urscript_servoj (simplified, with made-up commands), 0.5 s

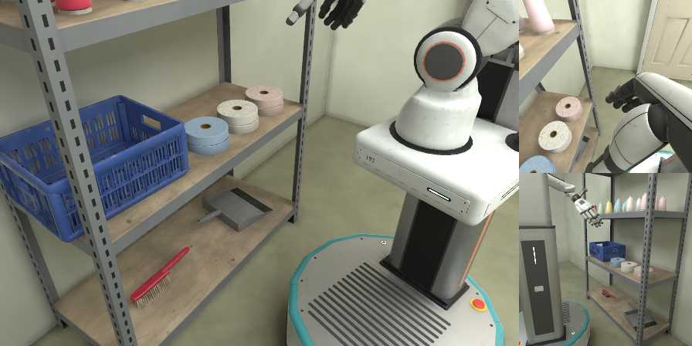R joints 76 -35 146 -60 57 114, 41 -401 1031, 22 -53 -82, -97 -21 -12, 136, tips 21 -15 175, 30 148 177, 6 149 178, -18 150 173, -40 147 146. Torso joints 456. Camera 852 365 1294, -54 -63 -56, -77 64 2
servoj([1.3344, -0.6108, 2.5421, -1.0451, 0.9876, 1.9950])
rq_move(0)
set_thumb([0.021, -0.015, 0.175])
set_index([0.030, 0.148, 0.177])
set_middle([0.006, 0.149, 0.178])
set_ring([-0.018, 0.150, 0.173])
set_little([-0.040, 0.147, 0.146])
set_torso([0.456])

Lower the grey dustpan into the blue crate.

servoj([1.3346, -0.6151, 2.5348, -1.0411, 0.9968, 1.9822])
set_torso([0.415])
